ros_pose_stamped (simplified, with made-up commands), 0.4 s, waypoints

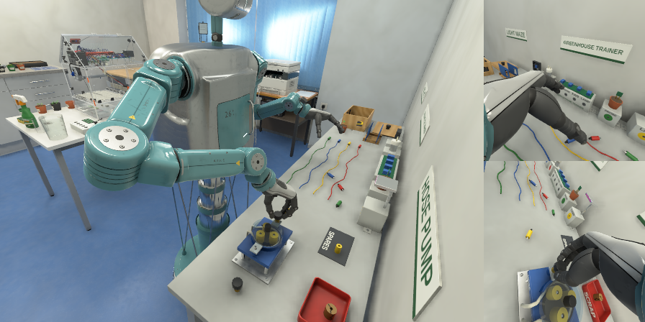R 395 -162 108, -1 0 -100, 73 69 -1, 19, tips 14 30 124, 24 64 125, 7 64 125. L 396 343 202, 66 -40 -63, -59 -80 -11, 96, tips 15 12 123, 21 -106 124, 4 -106 125. Base. Camera 572 -658 575, -46 74 -49, 83 55 4
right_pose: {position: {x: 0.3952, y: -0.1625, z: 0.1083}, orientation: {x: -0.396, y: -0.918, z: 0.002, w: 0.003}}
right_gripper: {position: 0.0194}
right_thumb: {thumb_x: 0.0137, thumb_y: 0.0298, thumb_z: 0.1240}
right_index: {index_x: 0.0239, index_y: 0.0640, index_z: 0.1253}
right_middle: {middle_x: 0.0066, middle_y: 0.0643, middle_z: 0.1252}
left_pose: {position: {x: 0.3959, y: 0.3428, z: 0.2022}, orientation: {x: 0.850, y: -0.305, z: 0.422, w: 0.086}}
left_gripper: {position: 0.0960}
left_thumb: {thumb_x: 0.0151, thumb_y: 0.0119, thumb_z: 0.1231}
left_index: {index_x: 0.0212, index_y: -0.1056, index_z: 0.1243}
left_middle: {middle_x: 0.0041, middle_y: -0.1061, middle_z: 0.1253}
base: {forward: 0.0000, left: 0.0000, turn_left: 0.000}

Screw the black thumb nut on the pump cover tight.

right_pose: {position: {x: 0.3953, y: -0.1626, z: 0.1082}, orientation: {x: -0.739, y: -0.673, z: -0.002, w: -0.001}}
right_gripper: {position: 0.0046}
right_thumb: {thumb_x: 0.0187, thumb_y: 0.0438, thumb_z: 0.1199}
right_index: {index_x: 0.0222, index_y: 0.0549, index_z: 0.1225}
right_middle: {middle_x: 0.0062, middle_y: 0.0560, middle_z: 0.1221}
left_pose: {position: {x: 0.3956, y: 0.3426, z: 0.2023}, orientation: {x: 0.850, y: -0.305, z: 0.422, w: 0.086}}
base: {forward: -0.0001, left: 0.0000, turn_left: 0.000}
